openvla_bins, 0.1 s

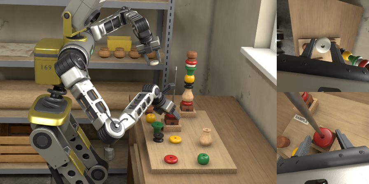R 152 101 1976, 48 50 72, 68 31 -67, 70. L 77 -150 2126, 30 77 56, 95 -24 -19, 44. Base. Camera 921, 5 -93 -37

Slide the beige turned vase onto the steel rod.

123 129 122 128 128 128 163 128 128 128 128 128 128 80 128 128 128
